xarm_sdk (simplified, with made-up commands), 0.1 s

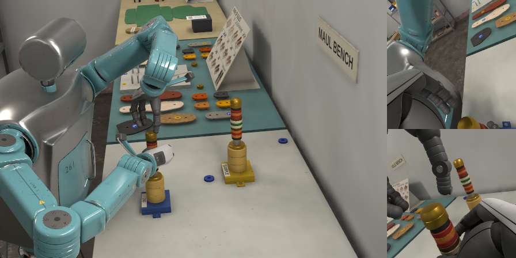R 374 44 168, -54 74 -41, 81 59 0, 9, tips 15 30 124, 15 66 125, 6 43 74. L 377 41 258, 1 -1 -100, 80 -60 2, 46, tips 15 -16 125, 21 -77 126, 4 -77 125. Base. Camera 844 -1277 902, -23 87 -43, 97 23 -5
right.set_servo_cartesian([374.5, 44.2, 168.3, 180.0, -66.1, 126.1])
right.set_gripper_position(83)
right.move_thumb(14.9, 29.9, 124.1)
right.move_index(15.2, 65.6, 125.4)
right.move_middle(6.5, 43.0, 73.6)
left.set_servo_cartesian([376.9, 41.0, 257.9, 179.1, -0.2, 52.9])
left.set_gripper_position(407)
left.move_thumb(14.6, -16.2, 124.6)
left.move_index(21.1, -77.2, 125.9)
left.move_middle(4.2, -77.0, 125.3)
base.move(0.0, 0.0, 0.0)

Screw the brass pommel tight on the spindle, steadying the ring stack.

right.set_servo_cartesian([374.7, 44.2, 168.5, 179.9, -66.1, 126.1])
right.set_gripper_position(0)
right.move_thumb(14.9, 34.2, 123.1)
right.move_index(15.2, 58.6, 123.4)
right.move_middle(6.4, 43.6, 75.0)
left.set_servo_cartesian([376.9, 41.0, 255.9, 179.1, -0.2, 56.9])
left.set_gripper_position(356)
left.move_thumb(15.6, -21.2, 123.6)
left.move_index(21.1, -72.3, 124.9)
left.move_middle(4.2, -75.0, 125.2)
